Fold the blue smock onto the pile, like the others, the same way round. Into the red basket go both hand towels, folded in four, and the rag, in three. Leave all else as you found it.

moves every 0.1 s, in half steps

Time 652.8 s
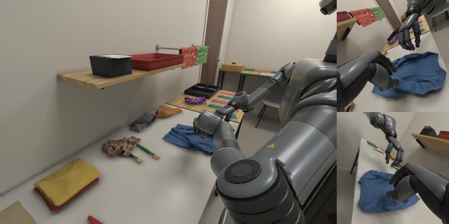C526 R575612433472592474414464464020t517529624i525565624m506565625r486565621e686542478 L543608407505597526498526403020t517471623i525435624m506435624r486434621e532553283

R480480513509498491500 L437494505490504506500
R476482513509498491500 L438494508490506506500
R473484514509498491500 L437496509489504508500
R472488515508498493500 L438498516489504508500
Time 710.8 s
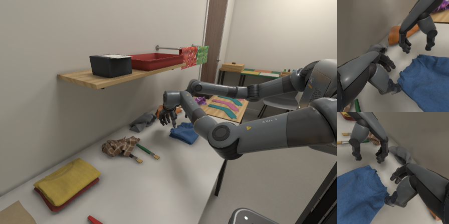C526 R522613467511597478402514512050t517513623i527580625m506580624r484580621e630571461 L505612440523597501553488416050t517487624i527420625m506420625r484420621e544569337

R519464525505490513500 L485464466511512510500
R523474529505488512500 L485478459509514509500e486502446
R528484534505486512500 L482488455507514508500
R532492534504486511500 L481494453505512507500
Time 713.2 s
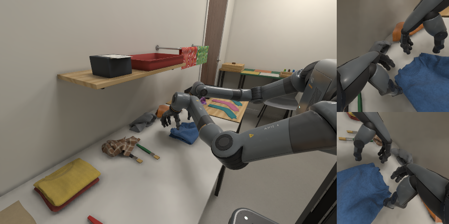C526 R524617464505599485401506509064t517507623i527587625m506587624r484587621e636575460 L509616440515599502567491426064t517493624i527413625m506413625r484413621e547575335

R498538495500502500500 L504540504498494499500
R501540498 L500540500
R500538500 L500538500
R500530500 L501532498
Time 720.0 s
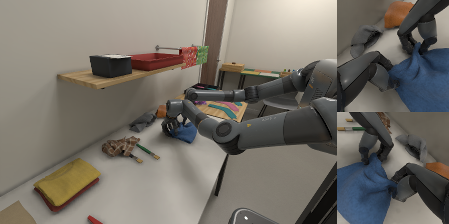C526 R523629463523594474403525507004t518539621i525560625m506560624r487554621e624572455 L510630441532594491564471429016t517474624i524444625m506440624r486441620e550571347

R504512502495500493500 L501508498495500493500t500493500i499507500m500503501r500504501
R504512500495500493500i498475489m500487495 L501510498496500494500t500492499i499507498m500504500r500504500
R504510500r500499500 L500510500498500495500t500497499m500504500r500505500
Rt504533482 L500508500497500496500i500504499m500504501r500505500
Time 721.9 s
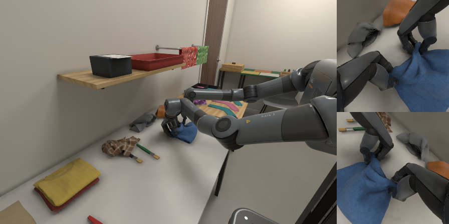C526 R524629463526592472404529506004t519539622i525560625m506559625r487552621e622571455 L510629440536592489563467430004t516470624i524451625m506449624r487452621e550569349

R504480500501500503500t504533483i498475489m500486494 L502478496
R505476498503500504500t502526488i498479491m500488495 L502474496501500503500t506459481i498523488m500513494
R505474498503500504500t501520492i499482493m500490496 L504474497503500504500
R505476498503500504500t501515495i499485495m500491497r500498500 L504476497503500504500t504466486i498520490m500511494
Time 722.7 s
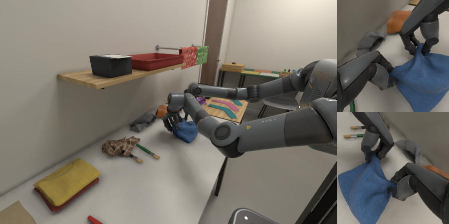C526 R526619462521595476403524507005t518537623i525559626m506558626r487551621e629572459 L511619439531595492565473429004t516470624i524449625m506449626r487452621e548571342

R509478495502500505500 L510478494503500504500
R509478495503500504500t501518493m500491496r500498500 L510478494502500505500
R508478493503500504500 L510478494502500505500
R510480494503500504500i499484494 L511478492503500504500
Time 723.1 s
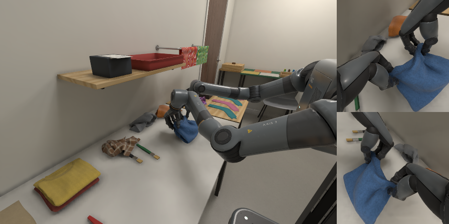C526 R528614461518596477402520508005t518537623i525559626m506559626r487550622e632573461 L513614438527596494566477429004t516470624i524449625m506449626r487452621e547573339

R510482494503500504500 L511480492503500504500
R507484495 L509484495
R505490498499500502500 L505490498
hold
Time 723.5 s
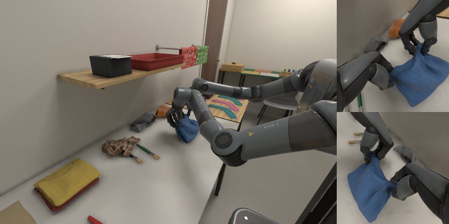C526 R529611460516596478402518508005t518537623i525559626m506559626r487550622e635573462 L515611437525597495567479428004t516470624i524449625m506449626r487452621e547573336

R500500500
hold
hold
hold
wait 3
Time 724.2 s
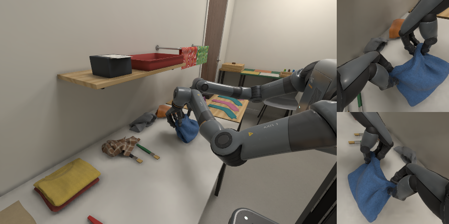C526 R529611460516596478402518508005t518537623i525559626m506559626r487550622e635573462 L515611437526597495566479428004t516470624i524449625m506449626r487452621e547573336

L503498499
hold
hold
hold
R504496497502500501500 L504496497502500501500
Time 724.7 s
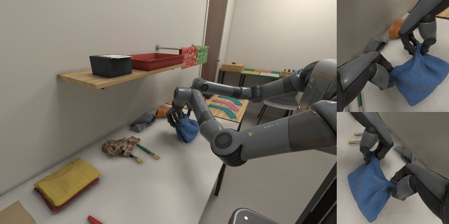C526 R529611460516596478402518508005t518537623i525559626m506559626r487550622e635573462 L515611437526597495566479428004t516470624i524449625m506449626r487452621e547573336

R510490494503500504500 L507492495
R513484491 L513484491503500504500
R517478488503500504500 L517480488
R517478488503500504500 L517478488502500505500
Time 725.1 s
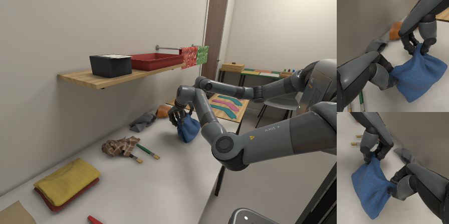C526 R532608458513597480402515509005t518537623i525559626m506559626r487550622e638574463 L518608435523597497567482428004t516470624i524449625m506449626r487452621e547575333

R517478488502500505500 L517478488502500505500
R515478487502500505500 L519478489503500504500
R517478488503500504500 L516476490503500504500
R516476490503502504500 L516476490503500504500
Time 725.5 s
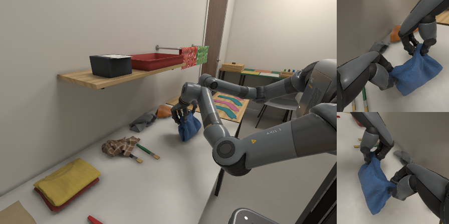C526 R536603456510598482401511509005t518537623i525559626m506559626r487550622e643575464 L521603433520598499568486428004t516470624i524449625m506449626r487452621e547576330

R516476490503500504500 L516476490503500504500
R514476489503500504500 L516476490503500504500
R513474491503500504500 L516476490503500504500e493496488
R515474492503500504500 L514476489e493496488
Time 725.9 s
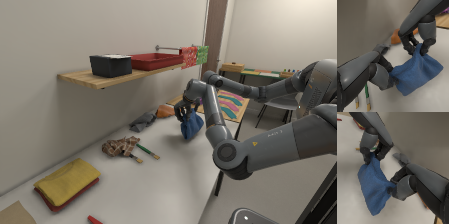C526 R539598454507599484401508510005t518537623i525559626m506559626r487550622e646575465 L525598431517599501568489428004t516470624i524449625m506449626r487452621e547577327

R515474492501500503500 L513474491501500503500
R513476491501500503500 L512474493501500503500
R512476493503500504500 L512474493503500504500
R512474493503500504500 L513474491503500504500
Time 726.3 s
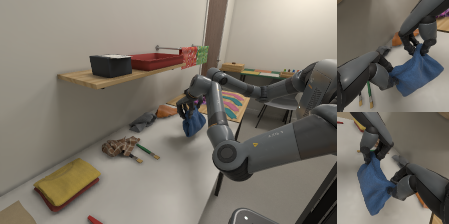C526 R542592452504599486401506510005t518537623i525559626m506559626r487550622e649575466 L527592429514599503568492428004t516470624i524449625m506449626r487452621e546576326

R511474492501500503500 L513476491501500503500
R508478493501500503500 L510480494501500503500
R507484495 L506484496
hold
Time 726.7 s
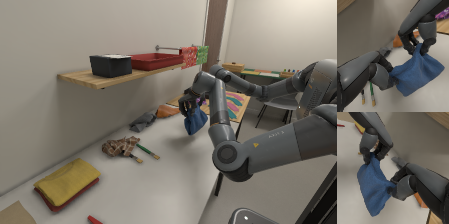C526 R543588451503599487401504510005t518537623i525559626m506559626r487550622e650574466 L529588428513599504569494428004t516470624i524449625m506449626r487452621e546576325

hold
hold
hold
hold
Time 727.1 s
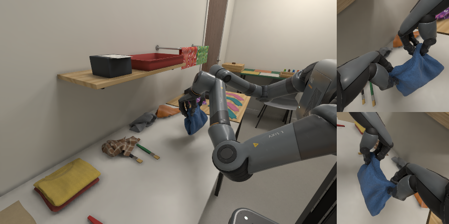C526 R543588451503599486401504510005t518537623i525559626m506559626r487550622e650574466 L529588428513599503569494428004t516470624i524449625m506449626r487452621e546576325

hold
hold
hold
hold
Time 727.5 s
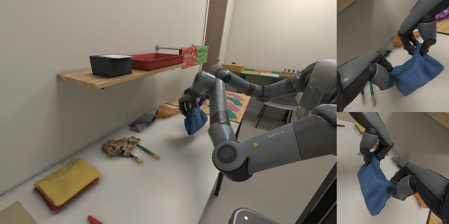C526 R543588451503599486401504510005t518537623i525559626m506559626r487550622e650574466 L529588428513599503569494428004t516470624i524449625m506449626r487452621e546576325

hold
hold
hold
hold
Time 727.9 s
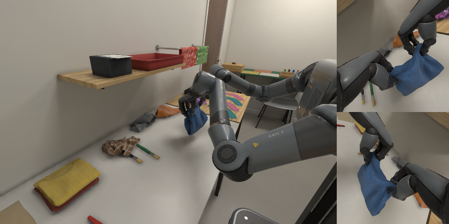C526 R543588451503599486401504510005t518537623i525559626m506559626r487550622e650574466 L529588428513599503569494428004t516470624i524449625m506449626r487452621e546576325

hold
hold
hold
hold
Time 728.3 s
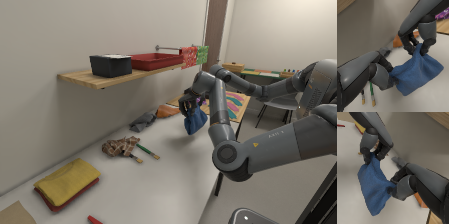C526 R543588451503599486401504510005t518537623i525559626m506559626r487550622e650574466 L529588428513599503569494428004t516470624i524449625m506449626r487452621e546576325

hold
hold
hold
hold
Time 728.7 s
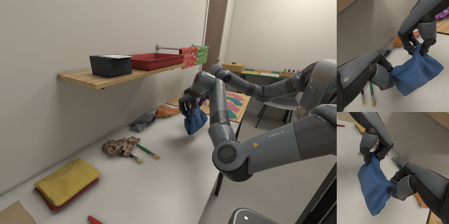C526 R543588451503599486401504510005t518537623i525559626m506559626r487550622e650574466 L529588428513599503569494428004t516470624i524449625m506449626r487452621e546576325

hold
hold
hold
hold
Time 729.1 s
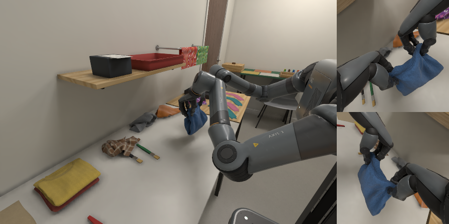C526 R543588451503599486401504510005t518537623i525559626m506559626r487550622e650574466 L529588428513599503569494428004t516470624i524449625m506449626r487452621e546576325

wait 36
B500500505
B500500516
B500500530
R497498496 L497498496 B500500544
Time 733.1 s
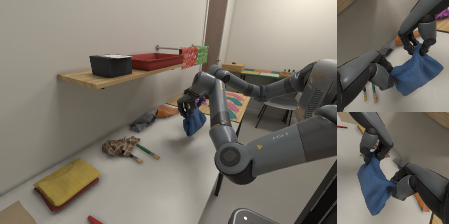C526 R539588447503599486400504506005t518537623i525559626m506559626r487550622e645574466 L526588423513599504572494430004t516470624i524449625m506449626r487452621e547576321

L496498494 B500500555
Lt503476492 B500500563
R499500497 L501500498502498501500 B500500569
L501500498 B500500574
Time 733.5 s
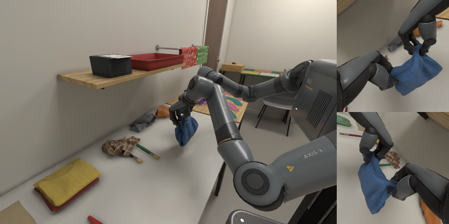C526 R523588425506599487401504488005t519537623i525559626m506558626r487550622e624574463 L515588400511599507583494445004t516470624i524449625m506448626r487452621e554576303

L501500498500500500500 B500500577
B500500577
B500500574
B500500569
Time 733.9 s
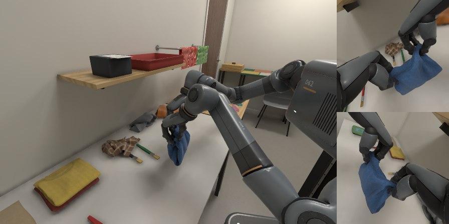C526 R510588394509599489406504466005t519537623i525559626m506558626r487550622e599574455 L507588367510599509593494465004t515469624i524449625m506448626r487452621e567576282

R502498501499500502500 B500500561
B500500551
L501498503 B500500541
R501500503 B500500528
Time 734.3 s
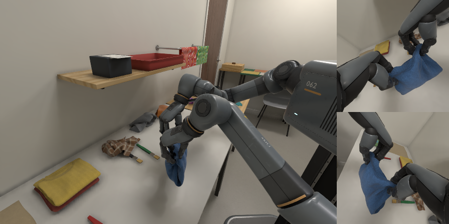C526 R505588371510599490413504451005t520537623i525559626m506558626r487549622e583574445 L506588344508599511598494480004t515469624i524449625m506448626r487452621e579576269

L501500503 B500500515
R502500505 L502500505 B504500504
B514500499
B528500499
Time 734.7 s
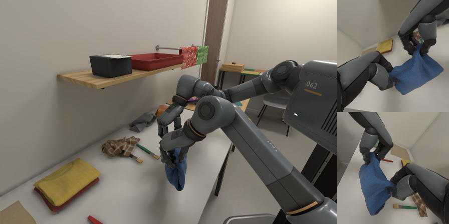C526 R503588367509599490414503449005t520537623i525559626m506558626r487549622e579574443 L505588341507599511598495483004t515469624i524449625m506448626r487452621e578576268

R491504500 B542500499
B552500500
B556500500
B556500500
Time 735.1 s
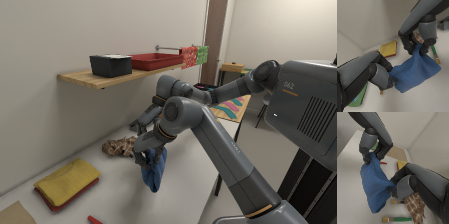C526 R481589366510599490414504449005t520537623i525559626m506558626r487549622e558574442 L483589339508599511598494483004t515469624i524449625m506448626r487452621e558576266

B551500500
B542500500
B530500500
B515500500
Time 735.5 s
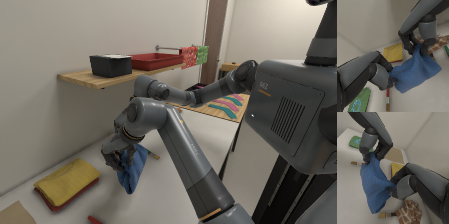C526 R462589365510599490414504449005t520537623i525559626m506558626r487549622e539574441 L464589338508599511598494483004t515469624i524449625m506448626r487452621e539576265

hold
hold
hold
hold
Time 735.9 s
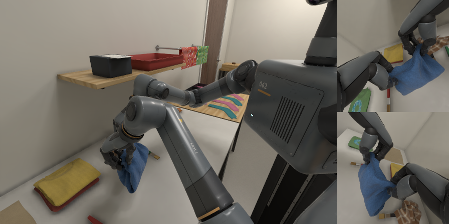C526 R463588365509599490414503449005t520537623i525559626m506558626r487549622e539574441 L465588338507599511598494483004t515469624i524449625m506448626r487452621e538576265

hold
hold
hold
hold
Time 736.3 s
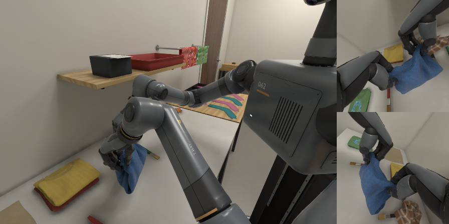C526 R462588365510599490414504449005t520537623i525559626m506558626r487549622e539574441 L464588338508599511598494483004t515469624i524449625m506448626r487452621e538576265

hold
hold
hold
hold
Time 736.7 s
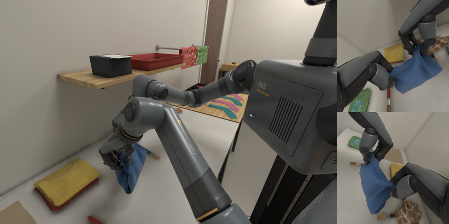C526 R462588365510599490414504449005t520537623i525559626m506558626r487549622e539574441 L464588338508599511598494483004t515469624i524449625m506448626r487452621e538576265

hold
hold
hold
hold
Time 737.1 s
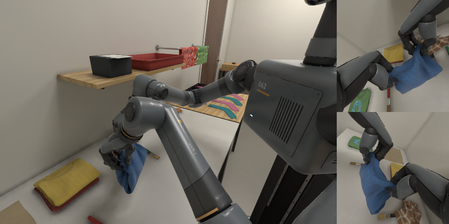C526 R462588365510599490414504449005t520537623i525559626m506558626r487549622e539574441 L464588338508599511598494483004t515469624i524449625m506448626r487452621e538576265

hold
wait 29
R502500501 L502500501
R506500501 L506500501 B502500500
R513500502 L513500500 B506500500
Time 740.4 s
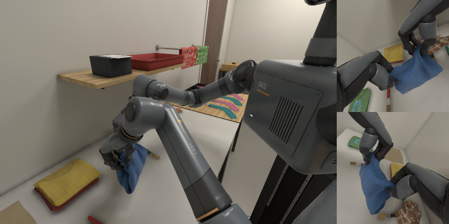C526 R462588365510599490414503449005t520537623i525559626m506558626r487549622e539574441 L464588338508599511598494483004t515469624i524449625m506448626r487452621e538576265

R517500502 L518500500 B509500500
R520500501 L520500501 B512500500
R524500501t500522491i499482493m500490496 L523500503 B513500500
R524500501t501526489i498480492m500489495 L523500503 B513500500
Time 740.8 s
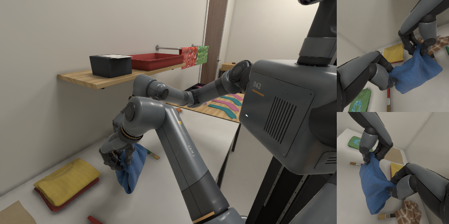C526 R462588365510599490414503449005t520537623i525559626m506558626r487549622e537575442 L464588338508599511598494483004t515469624i524449625m506448626r487452621e535578263

R521498502t502530486i498477490m500488494 L521500502 B511500500
R519498503t502533483i498475489m500487493 L520498501 B509500500
R513500500t503537480i498473487m500485493 L513498500 B505500500
Rt502534482i498474488m500486493
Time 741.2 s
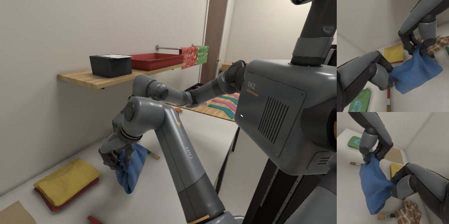C526 R462588365510599490414504449004t520538623i525559626m506558626r487549622e535576443 L464588338508599511598494483004t515469624i524449625m506448626r487452621e533579262

R504498497t502531485i498476490m500487494 L504500497 B501500498
R504498496500498500500t500524490i498479492m500489495r500499499 L504500496 B501500496
R501500494t499518493i499483494m500491496 L504500493500498500500 B501500492
R502500492500498500500 L504500493 B502500489
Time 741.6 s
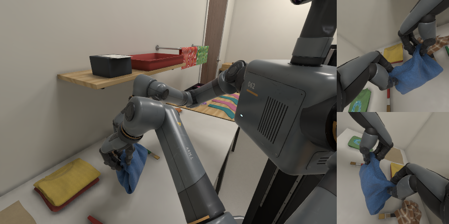C526 R462588365510599490414504449004t520538623i525559626m506558626r487549621e535576444 L464588338508599511598494482004t515469624i524449625m506448626r487452621e533579262

R503498490500498500500r500499500 L505498489500498500500 B503500486
R503498484500496500500 L507498486500496500500 B503500485
R504500478500496500500 L508500479500494500500 B503500483
R504500473500494500500 L509500473500494500500 B504500481
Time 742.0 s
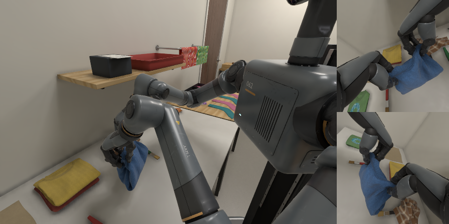C526 R462588368510599490413504451004t520537623i525559626m506558626r487548621e537576445 L464588341508599510598494481004t515469624i524449625m506448626r487452621e530580263

R503500470500494500500 L511498470500494500500 B504500479
R503500468498492499500 L510500467500494500500 B504500478
R503500466498492499500 L511500465498492499500 B504500477
R505498462499492502500 L511498463498492499500 B505500477
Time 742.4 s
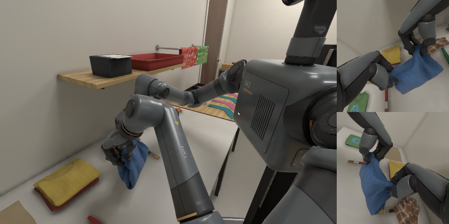C526 R463588370510599490412504452004t520537623i525559626m506558626r487548621e538576445 L464588343508599510598494480004t515469624i524449625m506448626r487452621e526581263

R504498460499492502500 L512498461500492500500 B505500477
R503500457500490500500 L511500459501492498500 B505500477
R501500458500490500500 L510500458501490498500 B504500477
R502500459500492500500 L511500459500490500500 B504500478
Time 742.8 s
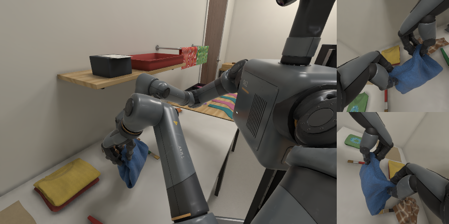C526 R463588370509599490412504452004t520537623i525559626m506558626r487548621e539576445 L464588343509599511598494479004t515469624i524449625m506448626r487452621e523582263

R502498461500492500500 L511500461500492500500 B504500479
R502498461500492500500 L511500461498492499500 B504500481
R501500462500492500500 L508500461498492499500 B504500482
R502500465500492500500 L508500466500492500500 B503500484
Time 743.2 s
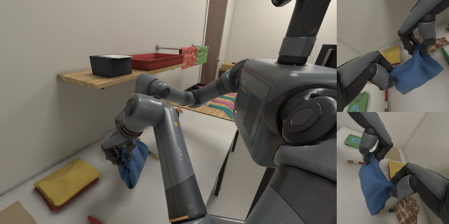C526 R463588369510599490412504452004t520537623i525559626m506558626r487548621e539576444 L464588343508599510598494479004t515469624i524449625m506448626r487452621e521583262

R500498469499492502500 L506498470500494500500 B503500486
R501498471499494502500 L507498472500494500500 B502500489
R501500476498496499500 L505498476500494500500 B502500491
R499500479498496499500 L503500479 B501500494
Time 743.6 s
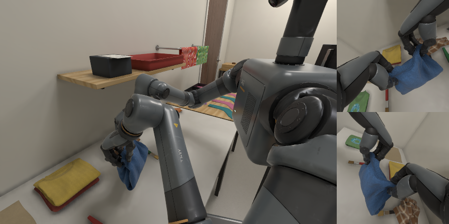C526 R462588368510599490413504452004t520537623i525559626m506558626r487548621e538576444 L464588341508599511598494480004t515469624i524449625m506448626r487452621e521583261

R499500484500496500500 L502500483500496500500e508494484
R498498486500496500500 L502500487
R499498488 L503500490500498500500
R499500493500498500500 L502500492500498500500
